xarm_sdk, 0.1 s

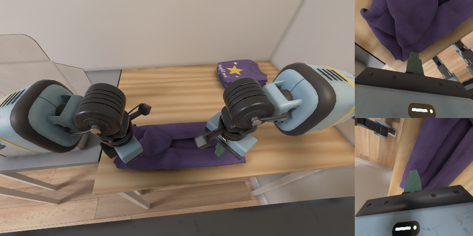R 370 -149 67, 0 0 -100, 82 58 -1, 0. L 380 110 67, 1 0 -100, -81 -58 -1, 0. Base. Head -5 52. Camera 204 -6 459, 61 -5 -79, -9 -100 0
right.set_servo_cartesian([369.8, -149.1, 66.6, -179.7, 0.1, 125.2])
right.set_gripper_position(0)
left.set_servo_cartesian([379.8, 109.9, 66.7, -179.5, -0.4, -54.5])
left.set_gripper_position(0)
base.move(0.0, 0.0, 0.0)
head.move(-5.0, 52.0)

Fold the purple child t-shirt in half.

right.set_servo_cartesian([369.9, -136.5, 66.6, -179.5, 0.6, 128.2])
right.set_gripper_position(116)
left.set_servo_cartesian([387.7, 112.2, 67.2, -180.0, -0.2, -50.0])
left.set_gripper_position(116)
base.move(0.0, 0.2, 0.0)
